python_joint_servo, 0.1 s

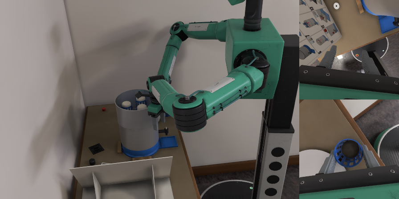R joints 80 37 -124 101 -110 75 -3, 483 -281 80, -9 -36 -93, -97 23 0, 58. L joints 94 55 -105 125 -94 79 -132, 465 230 308, 0 -1 -100, -38 -93 0, 58. Torso joints 813. Base. Camera 307 1423 1150, 14 -85 -51, -99 -12 -6
right.servo_j([1.396, 0.645, -2.171, 1.758, -1.927, 1.302, -0.056])
right.gripper.move(0.058)
left.servo_j([1.648, 0.956, -1.825, 2.176, -1.646, 1.383, -2.305])
left.gripper.move(0.058)
torso.move(0.813)
base.move(0.000, 0.000, 0.000)

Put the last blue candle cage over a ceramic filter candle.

right.servo_j([1.424, 0.650, -2.152, 1.782, -1.894, 1.335, -0.039])
right.gripper.move(0.048)
